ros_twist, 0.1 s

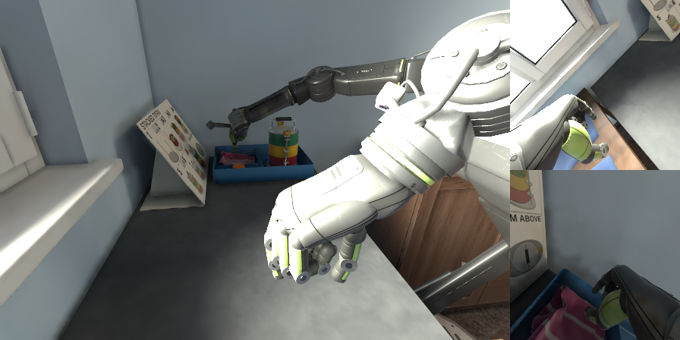R 595 -589 72, 1 -34 -94, 5 -94 35, 15, tips 15 26 124, 15 68 126, 6 44 74, -10 40 66, -21 39 60. L 496 238 209, -1 1 -100, -99 14 1, 31, tips 15 -15 125, 15 -79 126, 6 -44 74, -10 -41 66, -21 -39 60. Base. Camera 565 439 420, -5 -91 -41, -100 6 -1

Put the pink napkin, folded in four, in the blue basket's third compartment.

right_twist: {linear: {x: -0.006, y: -0.004, z: 0.281}, angular: {x: 0.00, y: 0.00, z: 0.00}}
right_gripper: {position: 0.015}
right_thumb: {thumb_x: 0.000, thumb_y: 0.000, thumb_z: 0.000}
right_index: {index_x: 0.000, index_y: 0.000, index_z: 0.000}
right_middle: {middle_x: 0.000, middle_y: 0.000, middle_z: 0.000}
right_ring: {ring_x: 0.000, ring_y: 0.000, ring_z: 0.000}
right_little: {little_x: 0.000, little_y: 0.000, little_z: 0.000}
left_twist: {linear: {x: -0.001, y: -0.003, z: 0.002}, angular: {x: 0.00, y: 0.00, z: 0.00}}
left_gripper: {position: 0.031}
left_thumb: {thumb_x: 0.000, thumb_y: 0.000, thumb_z: 0.000}
left_index: {index_x: 0.000, index_y: 0.000, index_z: 0.000}
left_middle: {middle_x: 0.000, middle_y: 0.000, middle_z: 0.000}
left_ring: {ring_x: 0.000, ring_y: 0.000, ring_z: 0.000}
left_little: {little_x: 0.000, little_y: 0.000, little_z: 0.000}
cmd_vel: {linear: {x: 0.000, y: 0.000}, angular: {z: 0.00}}
